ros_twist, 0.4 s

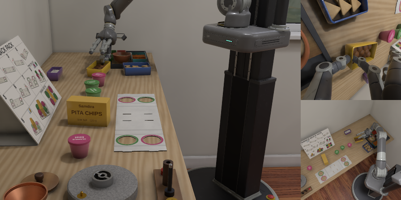R 423 -538 58, 40 37 -84, 62 57 54, 0, tips 0 -13 175, 30 114 166, 0 9 177, -30 113 166. Base. Camera 1252 1098 521, -53 -77 -35, -83 56 2

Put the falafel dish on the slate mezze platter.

twist: {linear: {x: -0.061, y: -0.115, z: 0.123}, angular: {x: 0.01, y: -0.01, z: -0.46}}
gripper: {position: 0.000}
thumb: {thumb_x: 0.000, thumb_y: 0.000, thumb_z: 0.000}
index: {index_x: 0.000, index_y: -0.024, index_z: 0.015}
middle: {middle_x: 0.000, middle_y: -0.003, middle_z: 0.000}
ring: {ring_x: 0.000, ring_y: -0.024, ring_z: 0.015}
cmd_vel: {linear: {x: 0.000, y: 0.000}, angular: {z: 0.000}}
